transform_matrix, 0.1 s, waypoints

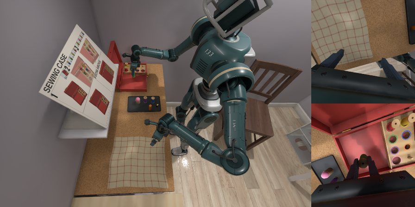R 513 -258 128, 16 -2 -99, -10 -100 0, 25. L 354 302 154, 15 -8 -98, -50 -87 0, 110. Base. Camera 431 633 949, -8 -57 -81, -100 5 7
right matrix: 0.982 -0.097 0.163 0.513 -0.096 -0.995 -0.015 -0.258 0.164 -0.001 -0.986 0.128; gripper: 0.025
left matrix: 0.854 -0.498 0.153 0.354 -0.491 -0.867 -0.083 0.302 0.173 -0.004 -0.985 0.154; gripper: 0.110
base: 0.000 0.000 0.000

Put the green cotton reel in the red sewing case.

right matrix: 0.985 -0.056 0.165 0.525 -0.055 -0.998 -0.007 -0.332 0.165 -0.002 -0.986 0.127; gripper: 0.000
left matrix: 0.858 -0.491 0.148 0.353 -0.486 -0.871 -0.074 0.302 0.166 -0.009 -0.986 0.154
